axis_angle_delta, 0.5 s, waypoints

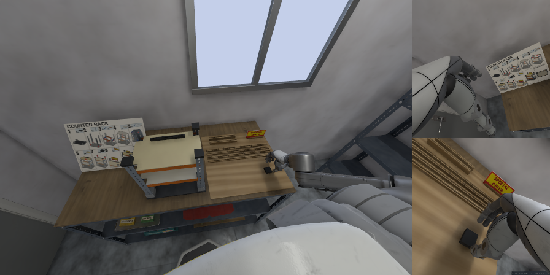R 374 -547 900, 0 0 -100, 97 -26 0, 50, tips 13 18 134, 25 84 135, 7 84 136, -11 85 132. L 536 441 1434, 0 0 -100, -100 0 0, 104, tips 9 10 133, 25 -112 135, 7 -113 135, -11 -113 131. Base. Head -23 47. Camera 126 -31 1600, 63 -26 -73, -39 -92 0

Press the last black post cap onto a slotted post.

right position: 0.0 0.1 -2.4; gripper: 5.0; thumb: 0.0 0.0 0.0; index: 0.0 0.0 0.0; middle: 0.0 0.0 0.0; ring: 0.0 0.0 0.0
left position: 0.0 0.0 0.0; rotation: -0.98 0.15 -0.11 0.1
base: 0.0 0.0 0.0
head: -0.1 0.1
